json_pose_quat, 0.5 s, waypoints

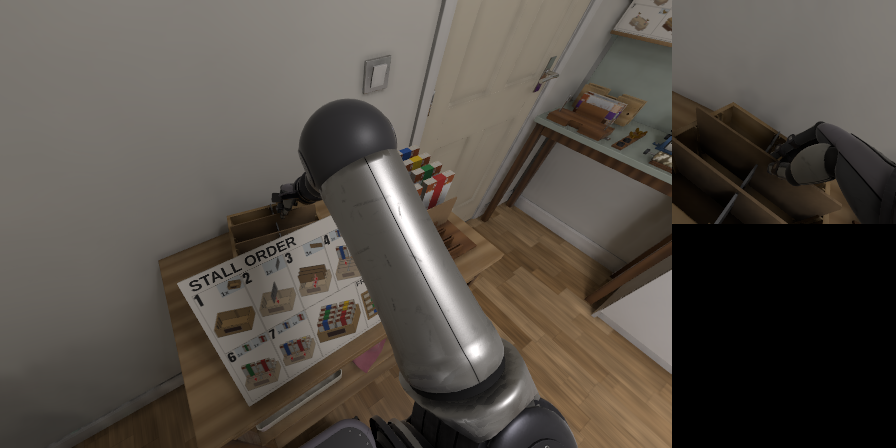R 612 -151 138, 4 39 -92, 99 -12 -1, 0, tips 13 33 105, 20 45 106, 5 45 105, -8 36 47. Base. Head -29 49. Camera 120 -39 649, 58 -32 -75, -48 -88 0
{"arm": {"position": [0.612, -0.151, 0.138], "rotation": [0.137, -0.733, -0.649, -0.148], "gripper": 0.000, "thumb": [0.013, 0.033, 0.105], "index": [0.020, 0.045, 0.106], "middle": [0.005, 0.045, 0.105], "ring": [-0.008, 0.036, 0.047]}, "base": [0.000, 0.000, 0.000], "head": [-0.500, 0.849]}

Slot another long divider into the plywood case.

{"arm": {"position": [0.613, -0.150, 0.112], "rotation": [0.156, -0.736, -0.645, -0.131], "thumb": [0.015, 0.044, 0.101], "index": [0.019, 0.040, 0.104], "middle": [0.005, 0.040, 0.103], "ring": [-0.008, 0.035, 0.047]}}
